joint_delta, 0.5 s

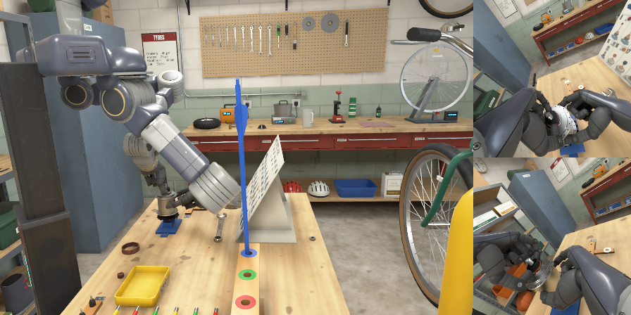R joints 60 47 -119 79 136 -64 -36, 263 -21 957, -80 52 -29, 54 84 0, 33, tips 15 14 124, 14 80 125, 6 45 63, -10 43 56, -22 42 51. L joints -30 90 -122 106 82 -98 -158, 252 -13 992, 18 -10 -98, -50 -87 -1, 15, tips 18 -26 107, 18 -67 107, 6 -45 62, -10 -43 56, -22 -42 51. Torso joints 711. Base. Camera -221 -1005 1393, 60 76 -26, 78 -63 -3

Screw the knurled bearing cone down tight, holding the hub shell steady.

R500498499499499500498485t501529494i504471493m500500500r500500500l500500500 L564444585316706476746509t498505500i499493500m500500509r500503508l501502507 T501 B500500500
